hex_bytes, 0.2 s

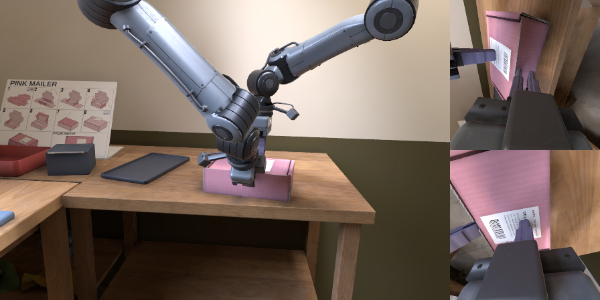R 103 248 933, 0 100 1, 25 -1 97, 0. L 68 272 816, 19 64 74, -16 77 -62, 12. Base. Camera 1130, 1 24 97, 100 -2 0

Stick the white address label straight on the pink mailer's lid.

8006DD811800800800FFF800800800800800800DE8800800800
